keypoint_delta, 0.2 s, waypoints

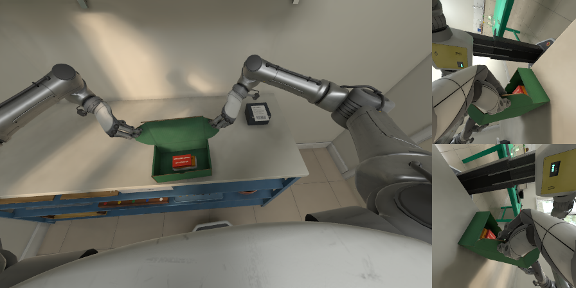R -1 486 425, -67 74 6, -10 -1 -100, 0, tips 17 40 134, 28 53 135, 6 54 134, -11 54 132. L -324 488 378, 62 75 23, -36 1 93, 0, tips 17 -42 134, 19 -55 135, 6 -56 135, -12 -55 132. Base. Head -8 56. Camera 1478, 0 83 55, 100 0 0

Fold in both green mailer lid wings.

R497501479509500529500500522t504527488i494487494m500497498r500493497 L509500480484500526494500522t501473488i502516492m500506497r501505498 B500501499 E500499
